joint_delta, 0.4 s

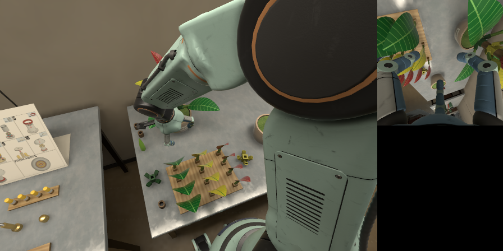R joints -24 12 121 -38 39 91, 416 95 286, 25 -26 -93, 74 -57 36, 82, tips 0 -53 147, 40 23 147, -42 24 147. Torso joints 288. Base. Head -20 53. Camera 41 184 811, 57 -21 -80, -34 -94 0

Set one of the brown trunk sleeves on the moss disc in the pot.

R377575375481571796475t500516500i491495500m512493500 B500500500
